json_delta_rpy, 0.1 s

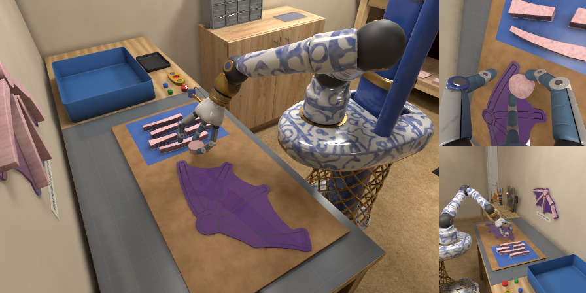R 530 33 87, 56 1 -83, -83 -1 -56, 56, tips 0 -40 146, 29 17 147, -30 16 147. Camera 631 689 624, -20 -73 -65, -95 30 -4

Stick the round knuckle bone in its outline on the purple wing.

{"arm": {"position": {"x": 2.1, "y": 29.7, "z": -0.3}, "grip": 0.29}}
